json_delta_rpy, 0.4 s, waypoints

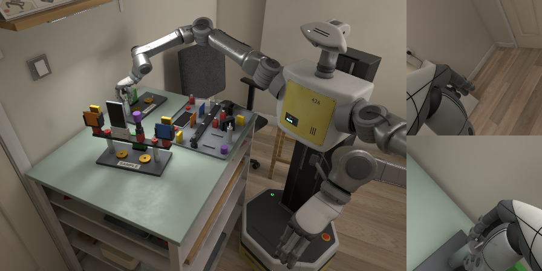R 554 -742 97, 0 0 -100, 67 -74 0, 17, tips 16 34 134, 26 67 135, 6 66 135, -10 44 64. L 604 338 233, 0 0 -100, -100 0 0, 104, tips 9 10 133, 25 -112 135, 6 -113 135, -11 -113 131. Base. Camera 1037 517 872, -49 -63 -61, -79 61 0

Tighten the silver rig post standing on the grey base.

{"right": {"position": {"x": 0.7, "y": -0.2, "z": 0.7}, "rotation": {"roll": -0.2, "pitch": 0.1, "yaw": -19.9}, "grip": 0.02, "thumb": {"thumb_x": 4.9, "thumb_y": 42.5, "thumb_z": -21.8}, "index": {"index_x": -3.8, "index_y": -22.1, "index_z": -9.1}, "middle": {"middle_x": -0.5, "middle_y": -20.0, "middle_z": -10.0}, "ring": {"ring_x": 0.0, "ring_y": 1.6, "ring_z": -3.0}}, "left": {"rotation": {"roll": -0.1, "pitch": 0.0, "yaw": 0.0}}}
